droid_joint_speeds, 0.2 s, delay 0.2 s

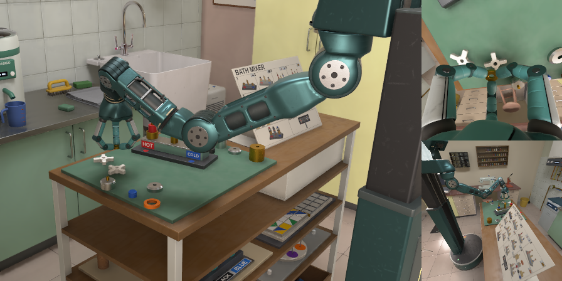R joints -28 53 72 -35 -100 -133, 609 207 77, 1 0 -100, -84 55 -1, 18, tips 0 -18 136, 15 9 136, -15 9 136. Torso joints 612. Base. Camera -417 900 568, 65 -68 -35, -71 -70 4

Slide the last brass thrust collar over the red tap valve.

[0.36, 0.20, 0.00, 0.00, -0.17, -0.08, 0.98, 0.000, 0.000, 0.000, 0.000, 0.000, 0.000, 0.000, 0.000, 0.000, 0.000, 0.000, 0.000, 0.00]
